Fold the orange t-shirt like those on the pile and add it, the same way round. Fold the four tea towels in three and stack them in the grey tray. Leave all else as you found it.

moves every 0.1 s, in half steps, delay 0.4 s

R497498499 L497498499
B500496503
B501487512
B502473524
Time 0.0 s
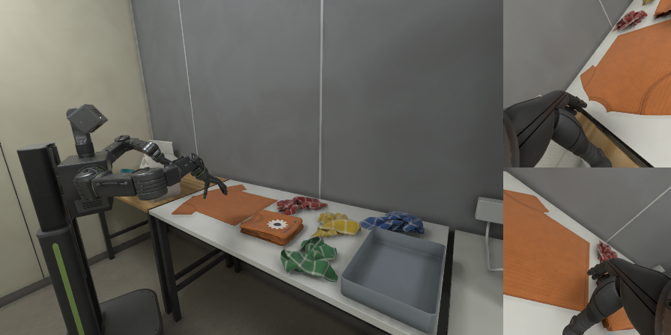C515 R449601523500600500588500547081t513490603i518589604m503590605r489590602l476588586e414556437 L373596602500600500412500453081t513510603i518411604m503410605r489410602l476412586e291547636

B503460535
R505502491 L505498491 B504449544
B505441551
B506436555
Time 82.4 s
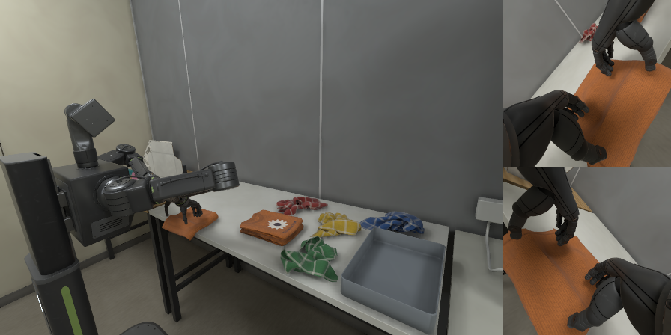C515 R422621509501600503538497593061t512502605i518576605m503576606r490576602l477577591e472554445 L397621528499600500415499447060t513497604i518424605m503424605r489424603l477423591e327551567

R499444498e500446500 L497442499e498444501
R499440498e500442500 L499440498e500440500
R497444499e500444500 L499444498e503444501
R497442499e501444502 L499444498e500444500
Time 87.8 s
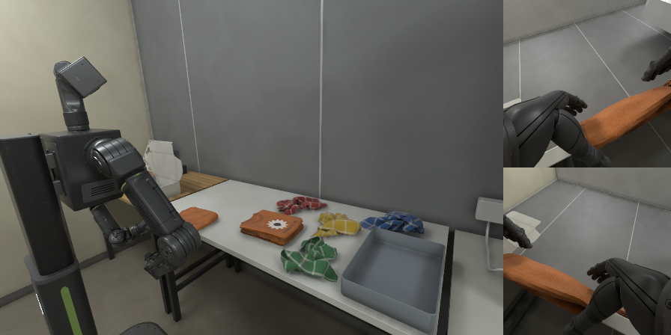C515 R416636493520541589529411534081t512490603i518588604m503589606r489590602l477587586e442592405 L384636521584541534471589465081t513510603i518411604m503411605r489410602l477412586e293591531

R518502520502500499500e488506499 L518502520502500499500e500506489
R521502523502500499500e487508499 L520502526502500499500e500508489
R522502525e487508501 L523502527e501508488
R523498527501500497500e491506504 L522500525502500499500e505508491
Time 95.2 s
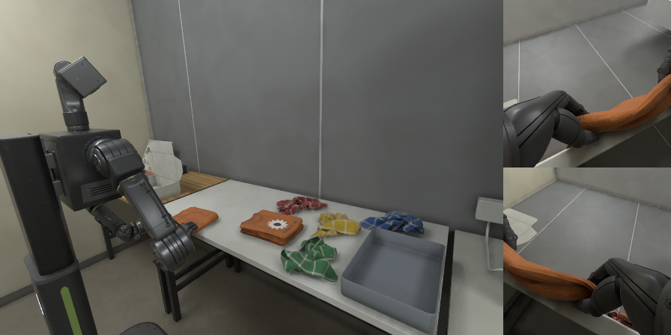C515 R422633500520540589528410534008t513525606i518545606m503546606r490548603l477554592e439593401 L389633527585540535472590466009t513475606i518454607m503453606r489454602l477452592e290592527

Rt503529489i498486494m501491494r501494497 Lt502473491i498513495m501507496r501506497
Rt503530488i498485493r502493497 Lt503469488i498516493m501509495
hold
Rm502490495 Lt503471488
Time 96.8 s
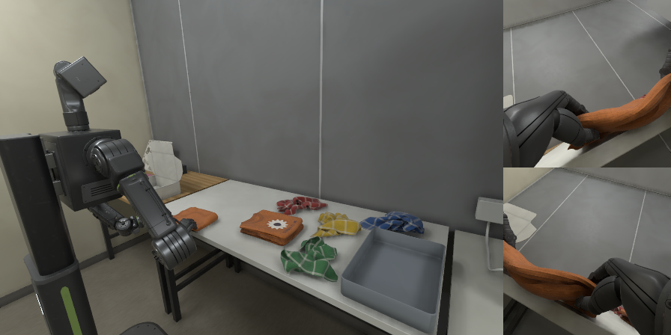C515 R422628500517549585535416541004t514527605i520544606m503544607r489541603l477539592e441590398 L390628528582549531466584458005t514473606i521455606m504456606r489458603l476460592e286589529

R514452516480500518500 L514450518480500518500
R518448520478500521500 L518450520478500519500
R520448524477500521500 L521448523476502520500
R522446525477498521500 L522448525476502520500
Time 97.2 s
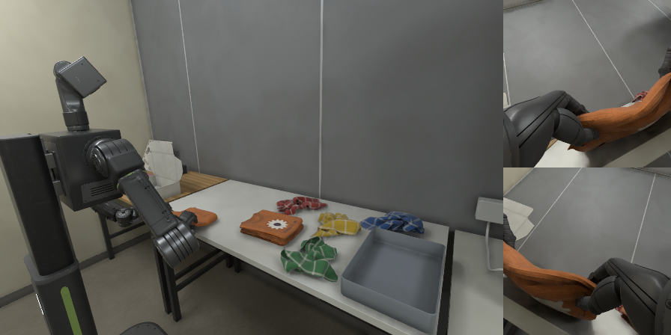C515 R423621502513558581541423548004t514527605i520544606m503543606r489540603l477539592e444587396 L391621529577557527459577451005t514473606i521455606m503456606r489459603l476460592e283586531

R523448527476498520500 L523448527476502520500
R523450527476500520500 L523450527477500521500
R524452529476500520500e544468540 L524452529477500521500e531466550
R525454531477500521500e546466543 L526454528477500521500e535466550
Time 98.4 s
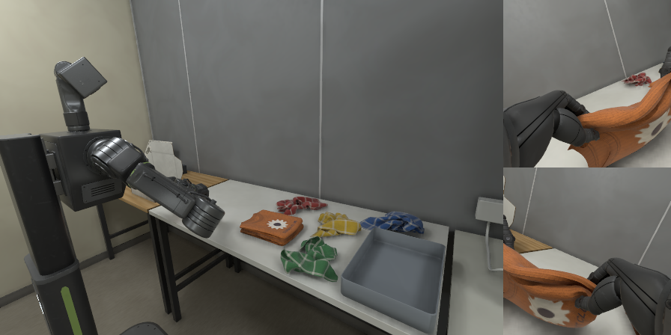C515 R434600515489584552560464571004t513526606i520544606m503543606r489540602l477539592e461574408 L402600542554584498440536428005t513474606i521456606m503457606r489459603l476460592e291572550

R510442513484500514500 L512442512484500514500
R509440511484500514500e522460534 L509440511486500513500
R507440510486498513500e520458535 L509440509486500513500
R506442508486498513500 L508442508485500511500
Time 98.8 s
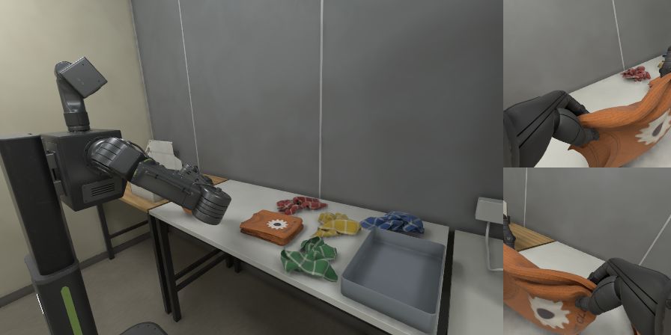C515 R438593519480589541563479575004t513526606i520544606m503543606r489540602l477539592e466568415 L405593546544589487437520425005t513474606i521456606m503457606r489459603l476460592e298566556

R505450506485500511500 L505450506485500511500
R504458505485500511500e514464527 L504458505485500511500
R503472503 L502472504
hold
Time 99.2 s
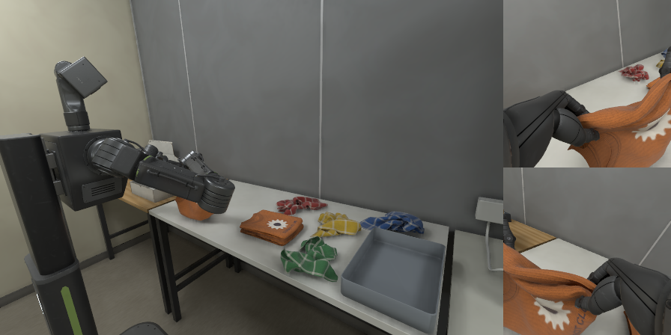C515 R439583521472590533564492576004t513526606i520543606m503543606r489540602l477539592e470561422 L407583548537590478436508424005t513474606i521456606m503457606r489459603l476460592e304559561

L499494498499500503500
hold
hold
hold
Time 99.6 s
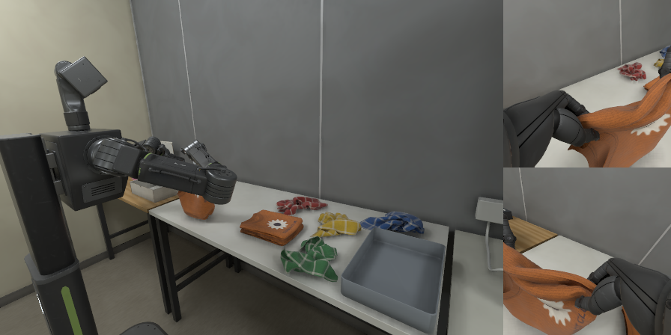C515 R440578522468591527564499577004t513526606i520543606m503543606r489540602l477539592e471557425 L408578549533590473436500423005t513474606i521456606m503457606r489459603l476460592e306556562

hold
hold
hold
hold
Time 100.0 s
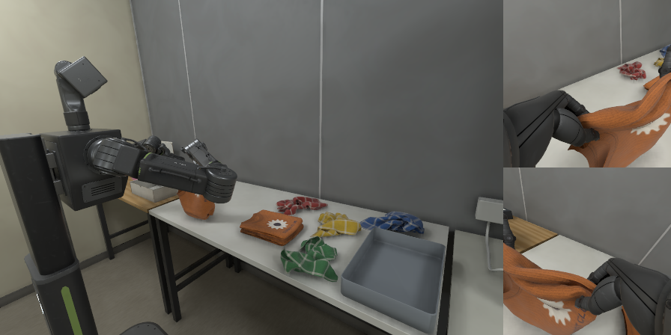C515 R440578522468591527564500577004t513526606i520543606m503543606r489540602l477539592e472556425 L408578549532591473436500423005t513474606i521456606m503457606r489459603l476460592e307556562

hold
hold
hold
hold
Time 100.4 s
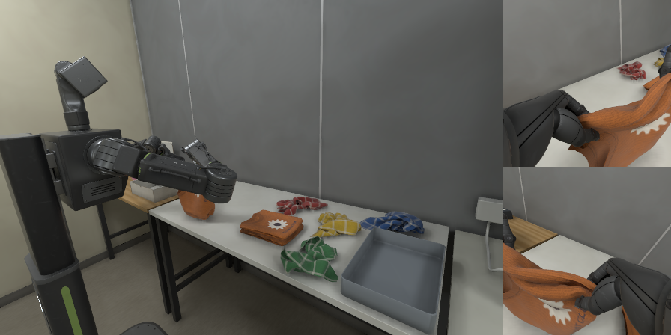C515 R440578522468591527564500577004t513526606i520543606m503543606r489540602l477539592e472556425 L408578549532591473436500423005t513474606i521456606m503457606r489459603l476460592e307556562

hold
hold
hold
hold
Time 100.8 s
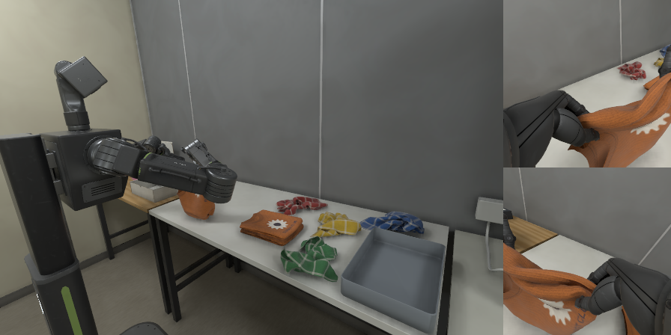C515 R440578522468591527564500577004t513526606i520543606m503543606r489540602l477539592e472556425 L408578549532591473436500423005t513474606i521456606m503457606r489459603l476460592e307556562

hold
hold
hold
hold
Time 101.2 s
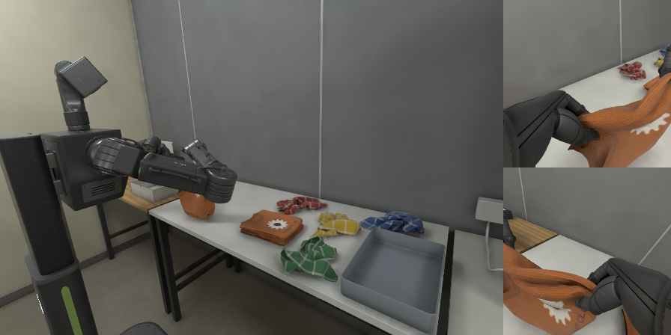C515 R440578522468591527564500577004t513526606i520543606m503543606r489540602l477539592e472556425 L408578549532591473436500423005t513474606i521456606m503457606r489459603l476460592e307556562

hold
B500498500
B500492501
L499498498 B501484502
R502498495501500502500 B502474503
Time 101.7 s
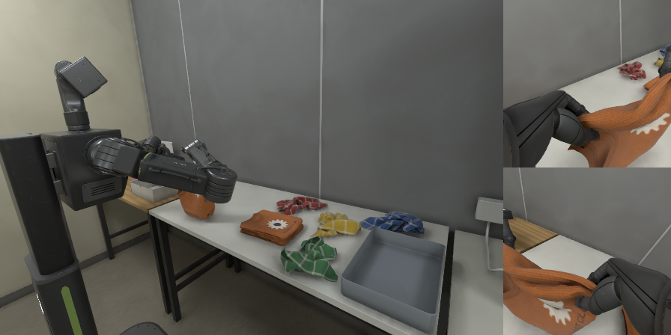C515 R440578522468591527564500577004t513526606i520543606m503543606r489540602l477539592e472556425 L408578549532591473436500423005t513474606i521456606m503457606r489459603l476460592e307556562

B502464504
B502456505
B503449505
B503443506
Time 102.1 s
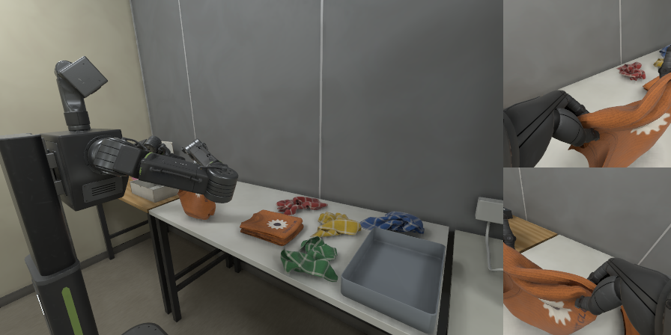C515 R442578520468591527564500577004t513526606i520543606m503543606r489540602l477539592e477556422 L410578547533591473436500423005t513474606i521456606m503457606r489459603l476460592e311556559

B503438507
B504434508
B504432507
B504430507
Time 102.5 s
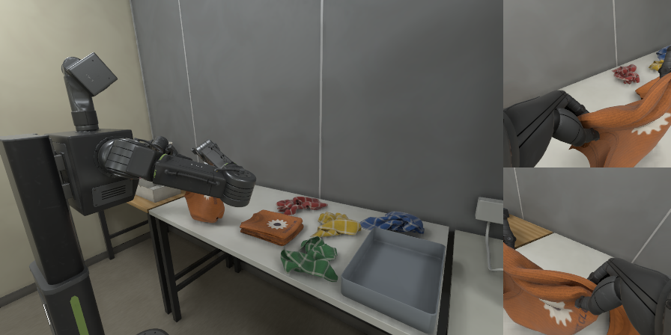C515 R455578511467591527563500578004t513526606i520543606m503543606r489540602l477539592e488556414 L422578538533591473437500422005t513474606i521456606m503457606r489459603l476460592e321556549

B504430508
B504432508
B504435507
B503439506
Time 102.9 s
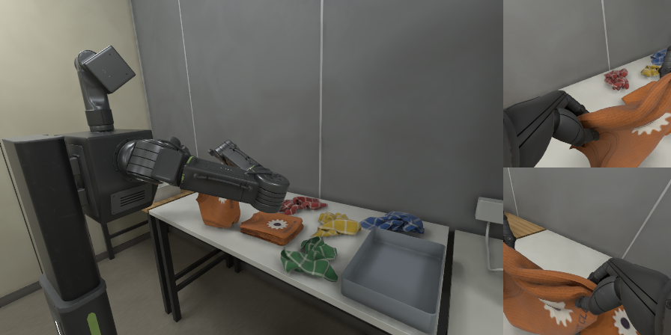C515 R478578495467591526561500579004t513526606i520543606m503543606r489540602l477539592e517556398 L445578521533591474439500421005t513474606i521456606m503457606r489459603l476460592e346556528

B503444506
B503450506
B503457505
B502466504
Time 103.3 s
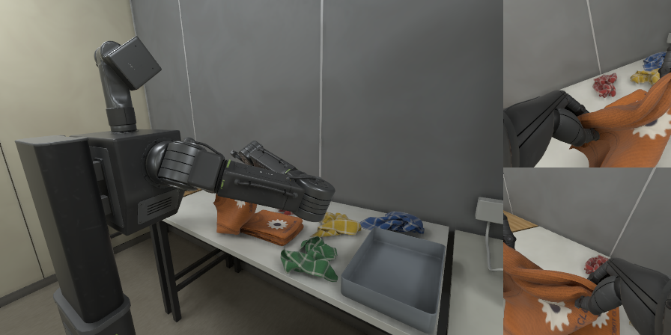C515 R498578482466591525560500580004t513526606i520543606m503543606r489540602l477539592e535556388 L464578508534591475440500420005t513474606i521456606m503457606r489459603l476460592e362556515

B501475503
B500484502
hold
hold
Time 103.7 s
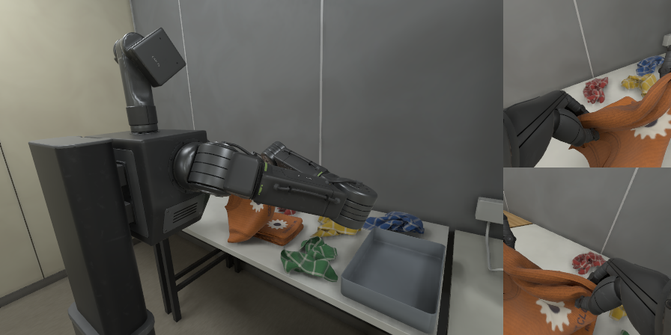C515 R516578471465590525558500581004t513526606i520543606m503543606r489540602l477539592e556556377 L482578495534591475442500419005t513474606i521456606m503457606r489459603l476460592e381556500

hold
hold
hold
hold
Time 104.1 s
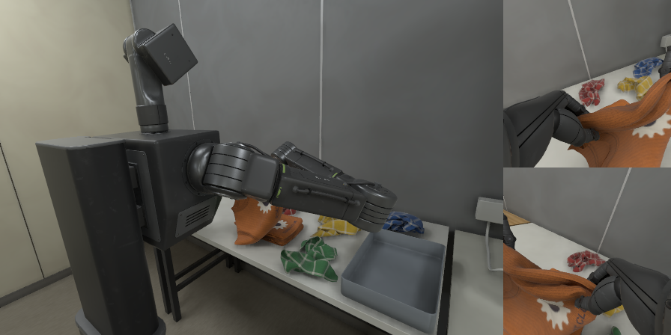C515 R520578468465590525558500582004t513526606i520543606m503543606r489540602l477539592e559556375 L486578492534591476442500418005t513474606i521456606m503457606r489459603l476460592e383556498

hold
hold
hold
hold
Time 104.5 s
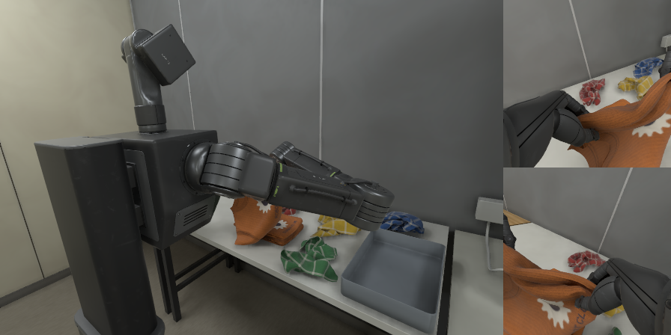C515 R520578469465591524558500582004t513526606i520543606m503543606r489540602l477539592e559556375 L485578493534591475442500418005t513474606i521456606m503457606r489459603l476460592e383556498

hold
hold
hold
hold
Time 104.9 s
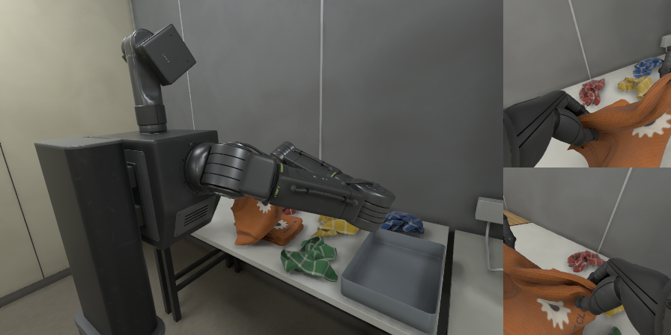C515 R520578469465591524558500582004t513526606i520543606m503543606r489540602l477539592e559556375 L485578493534591475442500418005t513474606i521456606m503457606r489459603l476460592e383556498

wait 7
R499486498500500496500e505484506 L499486498504500500500e505484506
R499470498502500490500e509466511 L499470498509500500500e508468512
R500454500503502488500e514450516 L502454499513500501500e512452517
R498442501502502486500e513440518 L502442499514498502500e514442522
R501432502502502486500e513428520 L502432499514498502500e518430520
R499422503502500486500e513418520 L502424499514498502500e517420519
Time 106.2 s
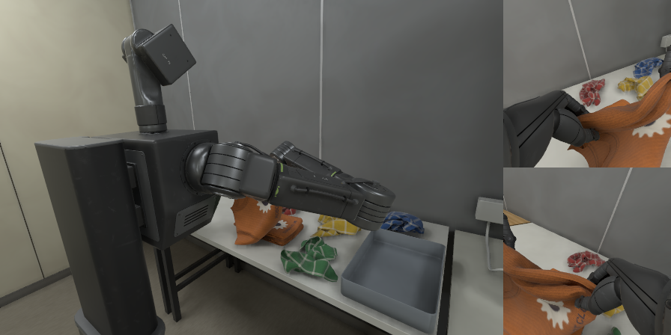C515 R520577469466591525558499582004t513526606i520543606m503543606r489540602l477539592e559556375 L485577493534591476442501418005t513474606i521456606m503457606r489459603l476460592e384556498

R501418502502500486500e510410517 L502418499514500502500e512412517
R500414500502500486500e507406515 L501414502514500502500e514408511
R500414500502502486500 L501414502513500501500
R500418500502502486500e498404510 L503418501513500501500e507408501
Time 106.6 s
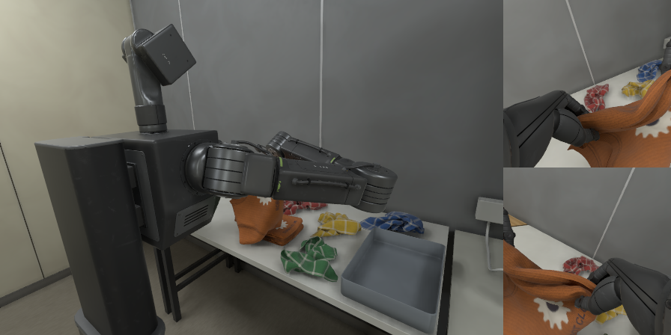C515 R520568469474593527558493581004t513526606i520543606m503543606r489540602l477539592e561547378 L486568493533593484443506418005t513474606i521456606m503457606r489459603l476460592e385547501

R501424502502502486500e494408507 L502424499513500501500e507410497
R501430502502500486500e492412501 L502430499514498502500e507416497
R500440500502500486500e491432504 L499442498514498502500e508432492
R498452501503500488500e491450504 L499452498514498502500e508450494
